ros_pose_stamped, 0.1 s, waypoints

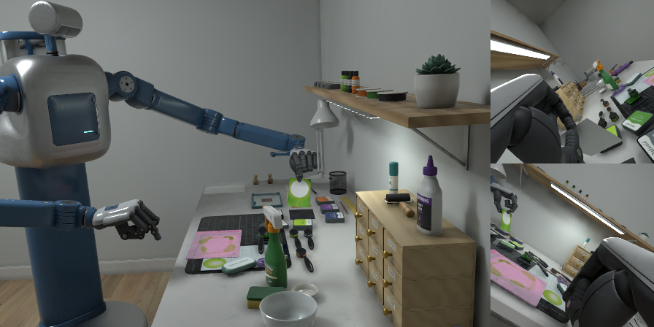R 621 17 866, 39 53 -76, 51 56 65, 0, tips 30 63 114, 25 68 177, 8 62 105, -14 57 94, -32 55 85. L 671 694 900, 46 -42 -78, -57 53 -62, 0, tips 24 -56 154, 27 -73 156, 10 -64 89, -15 -60 79, -31 -60 72. Camera 1808 -703 1367, -71 68 -20, 70 71 -6
right_pose: {position: {x: 0.6211, y: 0.0173, z: 0.8659}, orientation: {x: 0.330, y: 0.877, z: 0.336, w: 0.096}}
right_gripper: {position: 0.0000}
right_thumb: {thumb_x: 0.0302, thumb_y: 0.0626, thumb_z: 0.1141}
right_index: {index_x: 0.0248, index_y: 0.0683, index_z: 0.1769}
right_middle: {middle_x: 0.0084, middle_y: 0.0624, middle_z: 0.1052}
right_ring: {ring_x: -0.0139, ring_y: 0.0567, ring_z: 0.0944}
right_little: {little_x: -0.0315, little_y: 0.0550, little_z: 0.0850}
left_pose: {position: {x: 0.6713, y: 0.6939, z: 0.8999}, orientation: {x: -0.379, y: 0.865, z: -0.301, w: 0.135}}
left_gripper: {position: 0.0000}
left_thumb: {thumb_x: 0.0238, thumb_y: -0.0560, thumb_z: 0.1541}
left_index: {index_x: 0.0268, index_y: -0.0726, index_z: 0.1562}
left_middle: {middle_x: 0.0095, middle_y: -0.0639, middle_z: 0.0892}
left_ring: {ring_x: -0.0146, ring_y: -0.0602, ring_z: 0.0794}
left_little: {little_x: -0.0314, little_y: -0.0597, little_z: 0.0719}

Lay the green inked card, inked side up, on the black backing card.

right_pose: {position: {x: 0.6217, y: 0.0175, z: 0.8666}, orientation: {x: 0.327, y: 0.878, z: 0.337, w: 0.097}}
right_thumb: {thumb_x: 0.0303, thumb_y: 0.0632, thumb_z: 0.1136}
right_index: {index_x: 0.0243, index_y: 0.0677, index_z: 0.1767}
right_middle: {middle_x: 0.0091, middle_y: 0.0620, middle_z: 0.1059}
right_ring: {ring_x: -0.0139, ring_y: 0.0567, ring_z: 0.0943}
right_little: {little_x: -0.0315, little_y: 0.0551, little_z: 0.0850}
left_pose: {position: {x: 0.6711, y: 0.7037, z: 0.8831}, orientation: {x: -0.378, y: 0.869, z: -0.290, w: 0.130}}
left_gripper: {position: 0.0004}
left_thumb: {thumb_x: 0.0254, thumb_y: -0.0604, thumb_z: 0.1523}
left_index: {index_x: 0.0274, index_y: -0.0686, index_z: 0.1539}
left_middle: {middle_x: 0.0094, middle_y: -0.0625, middle_z: 0.0903}
left_ring: {ring_x: -0.0149, ring_y: -0.0606, ring_z: 0.0790}
left_little: {little_x: -0.0308, little_y: -0.0596, little_z: 0.0719}
